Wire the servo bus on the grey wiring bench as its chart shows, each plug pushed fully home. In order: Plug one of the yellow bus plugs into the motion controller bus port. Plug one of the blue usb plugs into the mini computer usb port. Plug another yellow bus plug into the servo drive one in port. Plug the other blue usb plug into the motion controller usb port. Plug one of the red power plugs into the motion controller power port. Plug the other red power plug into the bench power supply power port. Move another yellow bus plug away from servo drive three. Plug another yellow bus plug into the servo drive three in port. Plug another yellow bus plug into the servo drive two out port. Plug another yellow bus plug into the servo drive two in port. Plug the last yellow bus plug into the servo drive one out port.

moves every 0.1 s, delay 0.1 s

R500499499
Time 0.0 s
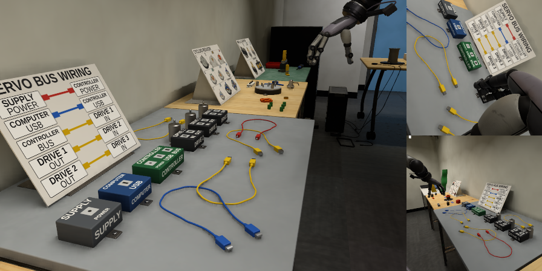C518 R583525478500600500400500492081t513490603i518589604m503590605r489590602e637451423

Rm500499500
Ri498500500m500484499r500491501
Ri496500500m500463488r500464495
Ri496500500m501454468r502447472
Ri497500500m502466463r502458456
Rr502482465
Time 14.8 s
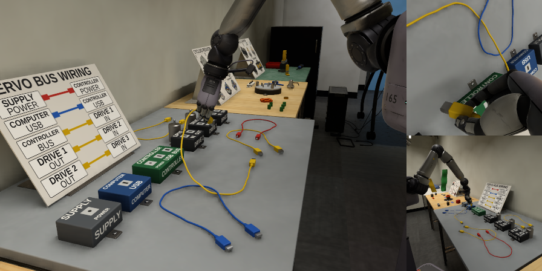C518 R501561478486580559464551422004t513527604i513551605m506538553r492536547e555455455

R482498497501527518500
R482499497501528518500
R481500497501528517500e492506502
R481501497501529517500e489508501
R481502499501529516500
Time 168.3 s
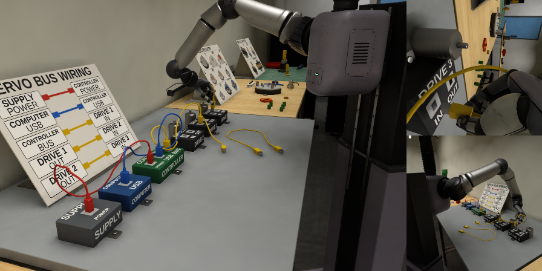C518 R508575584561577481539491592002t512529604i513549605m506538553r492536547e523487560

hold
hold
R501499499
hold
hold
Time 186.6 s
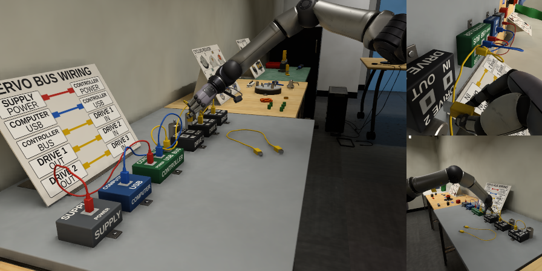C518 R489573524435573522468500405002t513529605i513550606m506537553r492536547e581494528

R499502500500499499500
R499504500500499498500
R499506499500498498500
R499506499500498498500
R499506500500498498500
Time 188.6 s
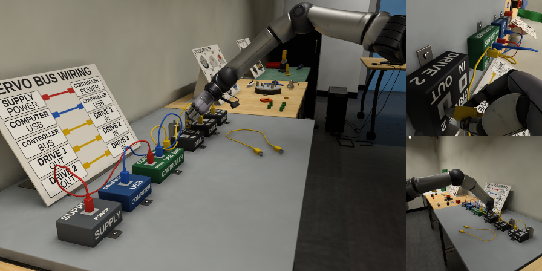C518 R487580524438576520471501404001t506530604i514549606m506537553r492536547e576498525

hold
Rt507515495i502484494
R501496499t507512497i501488496
R501489499
R501486499i502487495
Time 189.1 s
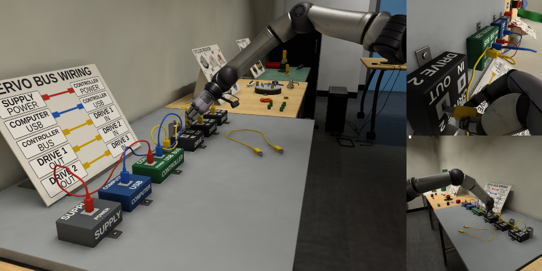C518 R488578524438576520471501404002t508529605i513550606m506537553r492536547e576497525

R501489499i502486495
hold
R501498499500499499500
hold
hold
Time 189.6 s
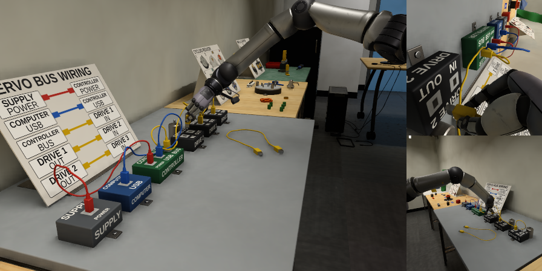C518 R488576524438576519472501404003t510528605i513549606m506537553r492536547e576495524

hold
R501500499499505497500
R502500499498510494500
R502500499498513492500
R503500499498513492500
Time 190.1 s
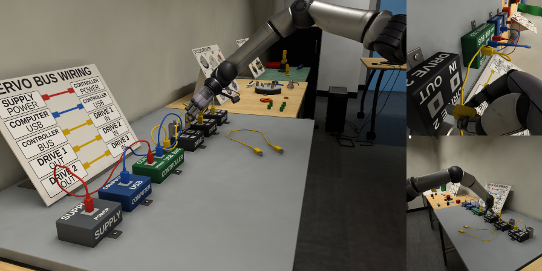C518 R488576524443579522465501406003t510528605i513549606m506537553r492536547e575494523

R502499499499510494500
hold
R501499500
hold
hold
R501499499
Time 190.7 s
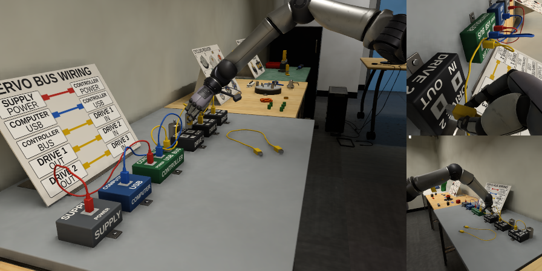C518 R489577524451583527456502410003t510528605i513549606m506537553r492536547e574491520

R501500498500500502500
R502503497500499503500
R502505497499499504500
R502506498
R501506499500500502500
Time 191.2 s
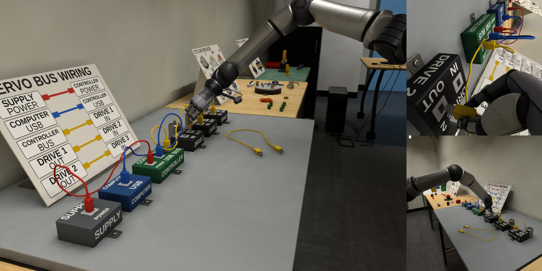C518 R489578523448581526456500410003t510528605i513549606m506537553r492536547e575493523

R501506499
R501506500
R501505500500502500500
R502506501500503500500
R502505501500503500500t505515496i503486495
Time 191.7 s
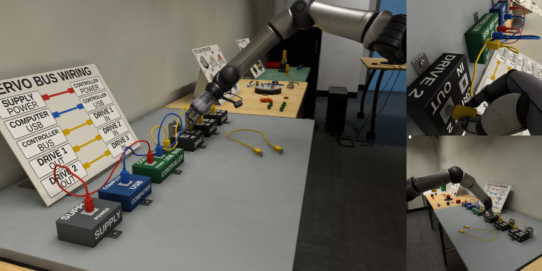C518 R489580524447581526455500411002t509528605i513549606m506537553r492536547e575495523

Rt505517495i503483494
Rt505519493i503481492
Rt505521492i503478491
Rt506523491i502476489
Rt506524490i501474488
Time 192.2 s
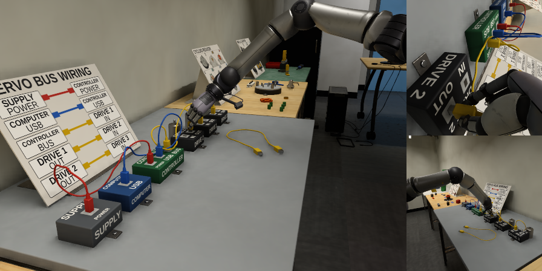C518 R489581524448581527454500411001t509530604i516550607m506537553r492536547e576495524

R501501500
hold
R500499500
R500494500
R500490500
R501486500t505519493i504479491
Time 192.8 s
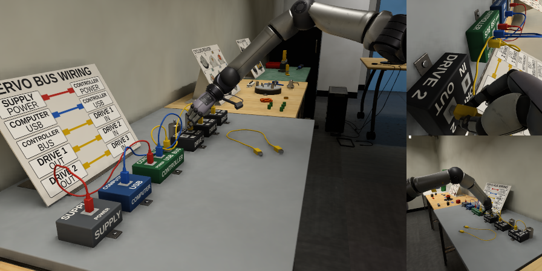C518 R489581524448581527454500411001t509530605i513550606m506537553r492536547e576495524

R501485499t505521492i504478490
Rt505520493i504479492
Rt504513496i502486495
hold
Rt504514496
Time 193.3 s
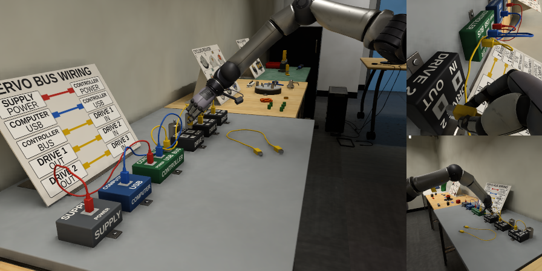C518 R489577524448581527454500411002t510529605i513550606m506537553r492536547e576492523

hold
hold
R501498500498497501500
R502497500495494502500e503507506
hold
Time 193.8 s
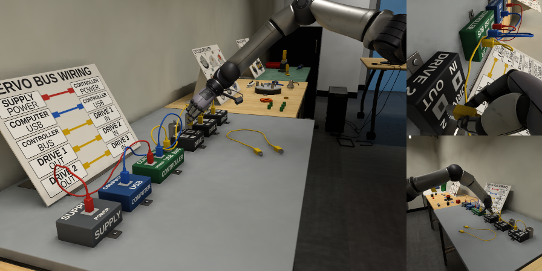C518 R489577524447581526455499411002t510528605i513550606m506537553r492536547e577493524

R502498500497497501500
hold
hold
hold
R500499500
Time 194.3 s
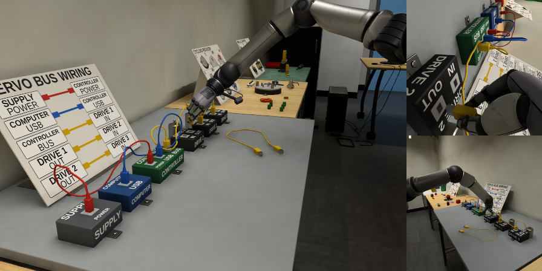C518 R490577524445581521459495409002t510528605i513550606m506537553r492536547e577494525

hold
hold
R500500499501499500500
R499501498502498498500
R498503497503498497500
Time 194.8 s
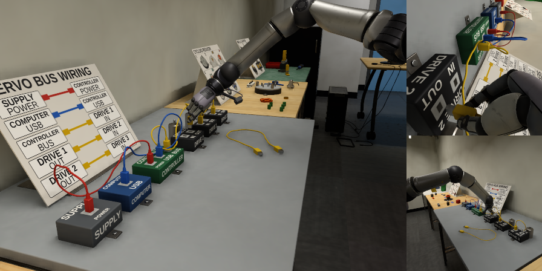C518 R489577524445581521459496409002t510528605i513550606m506537553r492536547e576494524

R498505497
R499506498501499499500
R500506499
R501506500500500500500
R501505500500501500500
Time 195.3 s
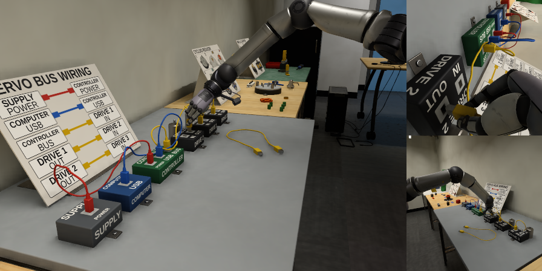C518 R489579524447582521461499408002t510528605i513550606m506537553r492536547e574495522

R502505501500503500500
R502506502t504518494i503482493
Rt505520493i504480492
R499500499500499500500t505522492i504478491
R499500499t506523491i505477490
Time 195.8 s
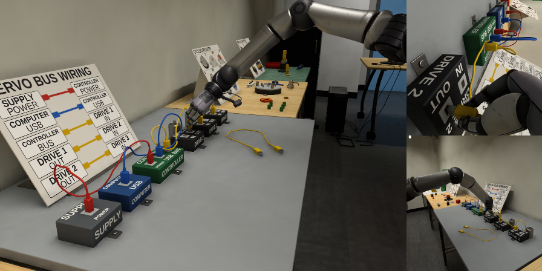C518 R489580524447582522459498409002t509529605i513550606m506537553r492536547e574496523

hold
hold
hold
hold
R501496499501499499500t506525490i505475488
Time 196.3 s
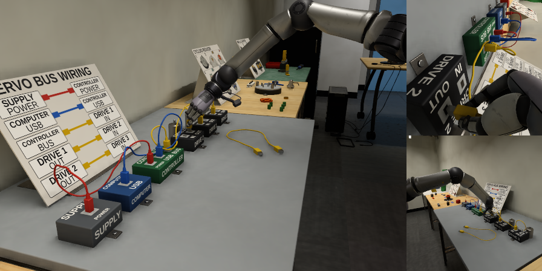C518 R489580524447582522460498409002t509529605i513549606m506537553r492536547e574496523

R501492500i505474488
R500488499t506526489
R501487499t505519493i503480492
R501490498t505514496i502486495
R501494499
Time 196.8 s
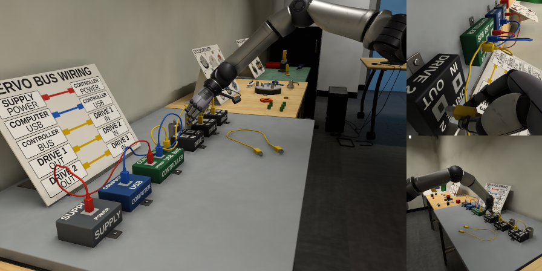C518 R489577524447582522460499408001t509529605i515549606m506537553r492536547e574493522

hold
hold
hold
hold
R501500500499502495500
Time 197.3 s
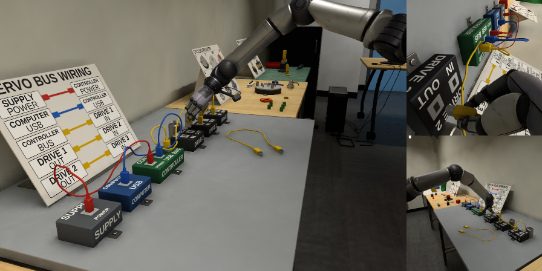C518 R489576524447582522460499408002t510528605i513549606m506537553r492536547e575492522

R501501500498504491500
R501501500499503491500
hold
R501499499500501498500
hold
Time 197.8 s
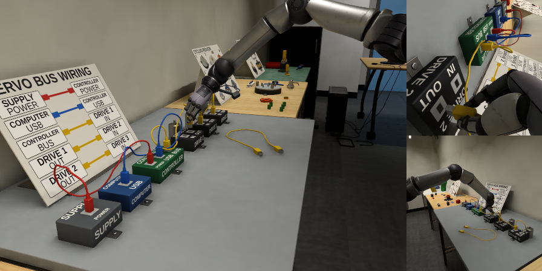C518 R489576524456587522458501409002t510528605i513549606m506537553r492536547e571491517

R501499499
R501499499
R501501499500501502500
R502503499500502505500
R502505498500503506500
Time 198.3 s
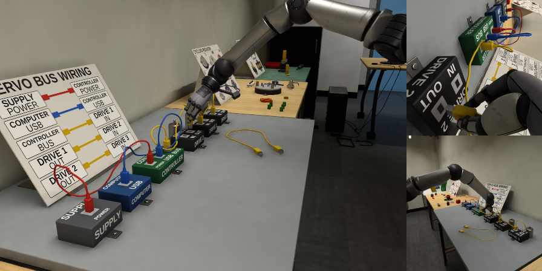C518 R489577524455587523456501410002t510528605i513549606m506537553r492536547e571491517

R502506499
R501506499
R501506499
R501506499500501500500
R501506500500502500500
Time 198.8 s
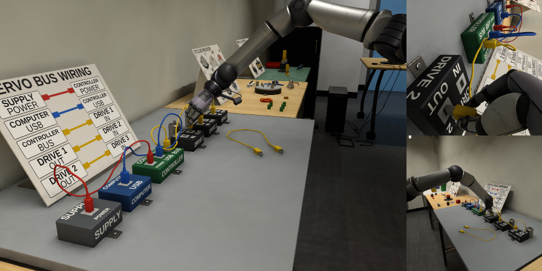C518 R489580524452584524454499411002t510528605i513549606m506537553r492536547e573493521

R502505501501503500500
Rt504516495i502485494
Rt505519494i503482493
Rt506521493i504480492
Rt506523491i504478490
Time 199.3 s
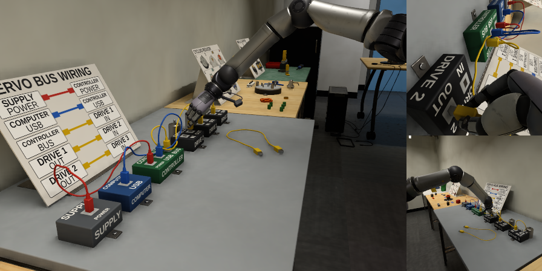C518 R489581524452584526452499412002t509529605i513549606m506537553r492536547e574494521

Rt506525490i505475489
Rt506527488i505473487
R501504501499501500500t508536481i507465479
R502506502498502501500t509537479i508464477
R503508503498502501500
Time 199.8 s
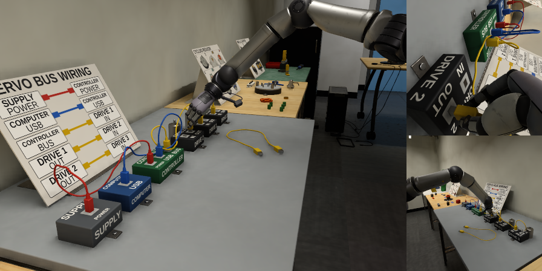C518 R489581524452584525452498413001t508530604i514549606m506537553r492536547e574494521

R503509504498503501500i508463477
R503509504498503501500
R503511505498504501500
R502512505
R502514504
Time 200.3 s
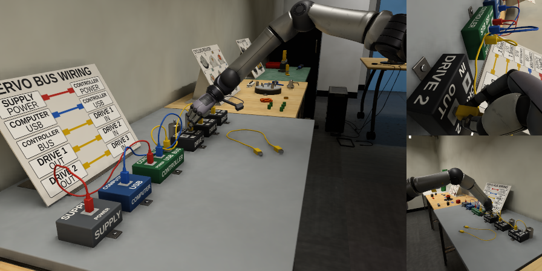C518 R490582524450584524448493415000t506531604i513550606m506537553r492536547e575497524

R502514505
R502510506
R502509505501500498500
R501508503502499497500
R500506502503498497500
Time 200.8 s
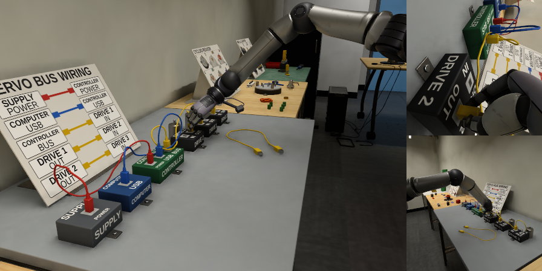C518 R490584524450583523448493415000t506532604i513551607m506537553r492536547e575498525

R500503501504497497500
R500501501504497497500
R500499501503497497500
R501499501
R501499500502499499500
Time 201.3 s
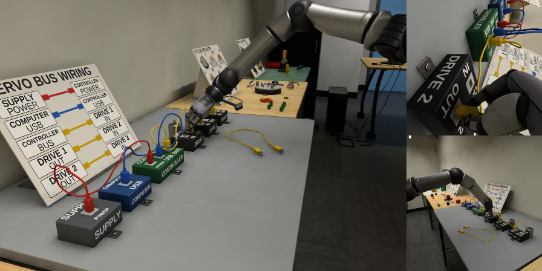C518 R490583524452584524452497413000t508531604i513550607m506537553r492536547e574496522

Re502500502
hold
hold
hold
hold
Rt509534481i508463477
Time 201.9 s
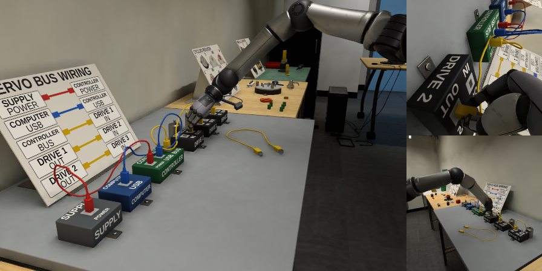C518 R490583524452584525452498412000t508531604i513550607m506537553r492536547e574496523

Rt507523490i505474487m500500502r500499502
Rt505503498i501494496m500499503r500499504
Rt505492500i500506499m500500506r500497506
Rt505491500i499507499m500500505r500498507
Rt504491501i499507500r500500507
Rt501496501i500503500m499500502r500501505
Rt500499500m499500502r500501504
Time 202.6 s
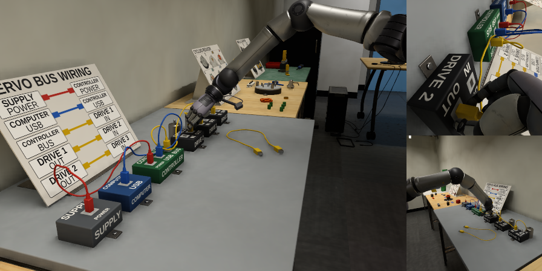C518 R490583524452584525452499412012t513522604i513557605m506537559r492533555e574496523

R501496498t499500500
R507485495m500500502
R513473492500500499500t500498500i500501500r500501500
R517464489498502496500r500500499
R518460490496504493500t500498500i500502500r500500498
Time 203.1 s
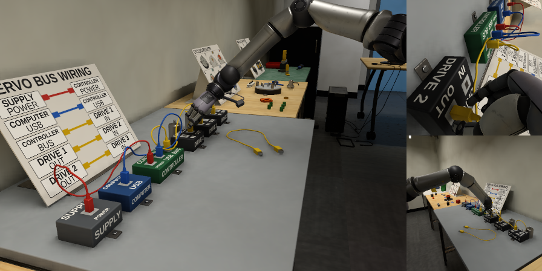C518 R491579523452584525452499412014t513520605i513558605m505537562r492534558e576492523

R515461493493508488500r500499498
R514462496489512483500t500498500i500502500e494463466
R518464497485515478500r500500499e493468463
R524469498482517476500t500497500i500502500
R534484497480518475500t500498500
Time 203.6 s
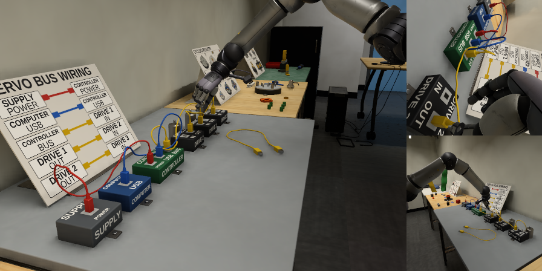C518 R500563520475595517440498420019t513518605i513561605m505537562r492534556e577473511

R540501497478519476500t500498500i499502500
R543515497476519477500
R542523498475519479500
R541527498474519480500e501517521
R540529497473519482500e503521526
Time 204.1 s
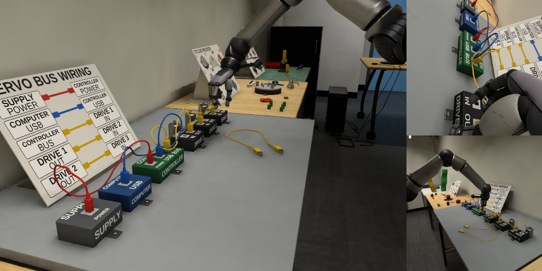C518 R517565519509599486420499440022t513516605i512563605m505537562r492534556e576474511

R539530496472518483500e505526530
R537530495472517485500
R532530494474516488500
R526528493477515491500
R519525492481512493500
